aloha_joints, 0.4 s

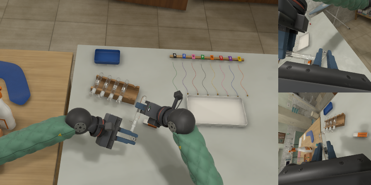R joints 25 52 -7 111 -108 63 40, 812 -421 212, 69 49 -53, 3 -75 -66, 17. L joints 68 7 -74 89 -87 45 -68, 710 -382 164, -11 -87 -47, -74 39 -55, 16. Torso joints 679. Camera 85 -249 1254, 60 -13 -79, -12 -99 7
[1.179, 0.125, -1.287, 1.558, -1.518, 0.783, -1.190, 0.15, 0.433, 0.912, -0.118, 1.941, -1.877, 1.102, 0.700, 0.15, 0.679]

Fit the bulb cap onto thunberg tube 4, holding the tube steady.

[1.181, 0.117, -1.280, 1.542, -1.501, 0.795, -1.210, 0.00, 0.433, 0.912, -0.117, 1.941, -1.877, 1.102, 0.700, 0.00, 0.679]
